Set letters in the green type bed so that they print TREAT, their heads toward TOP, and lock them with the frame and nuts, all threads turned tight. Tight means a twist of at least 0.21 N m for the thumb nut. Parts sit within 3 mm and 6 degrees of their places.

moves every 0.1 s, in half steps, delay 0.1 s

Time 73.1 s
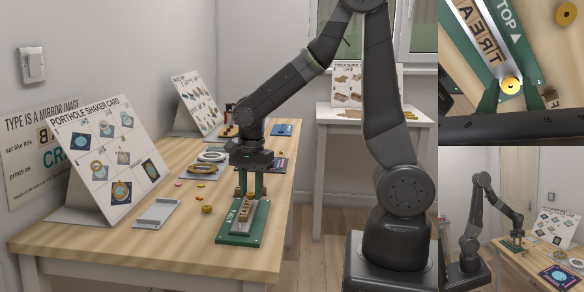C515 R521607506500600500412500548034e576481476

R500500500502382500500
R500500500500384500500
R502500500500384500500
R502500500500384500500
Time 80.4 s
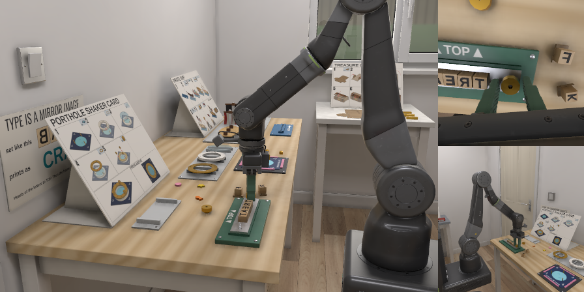C515 R521608506500600500492500600034e576481475

R500500500500386500500
R502500500500386500500
R502500500500386500500
R500498500500386500500
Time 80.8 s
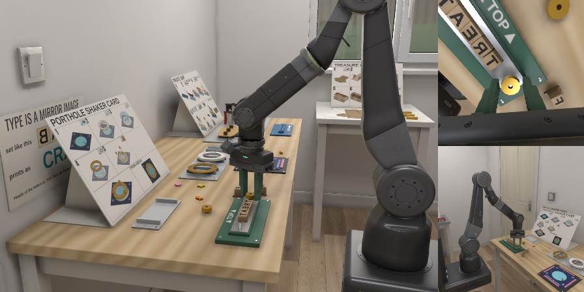C515 R521608506500600500419500558034e576481476

R500498500502384500500
R502500498502384500500
R502500498500386500500
R500498500500386500500
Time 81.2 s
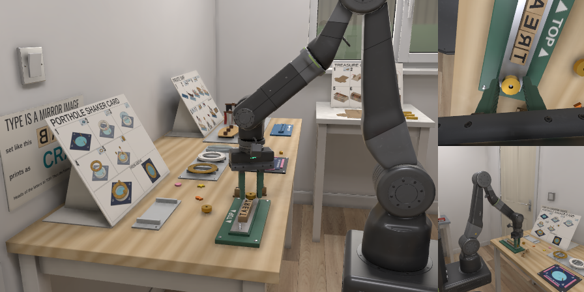C515 R521608506500600500403500475034e576481475

R500498500500394500500
R500500500500434500500
R502500500500476500500
hold
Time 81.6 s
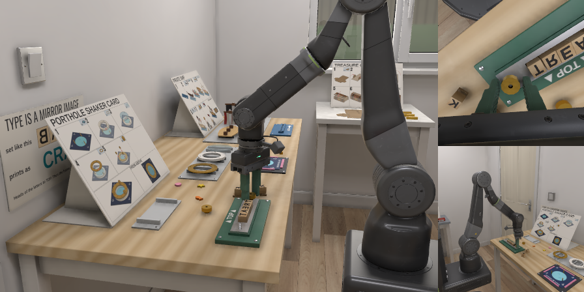C515 R521608506500600500435500424034e576481475

hold
R500500500500502500487
hold
hold
hold
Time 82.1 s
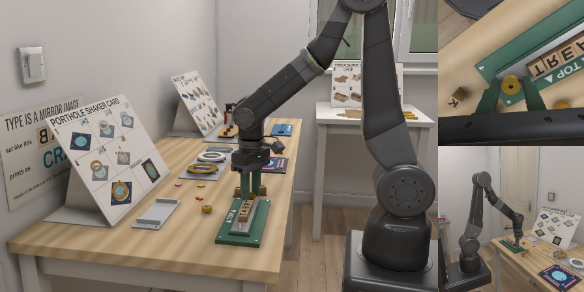C515 R521608506500600500435500424034e576481475

hold
hold
R500498500500508500500
R502498500500548500500
R502498500500590502500
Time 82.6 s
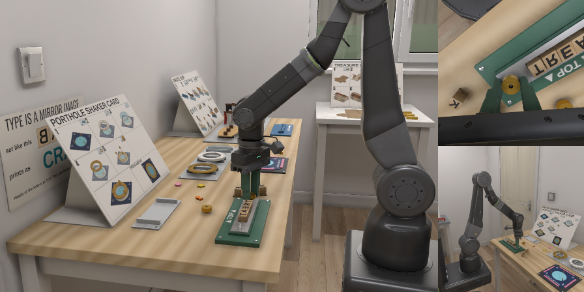C515 R521608506500600500430500429026e576481475

R502498498500610502500
R502498498500614500500
R500498498500614500500
R500498498500614500500
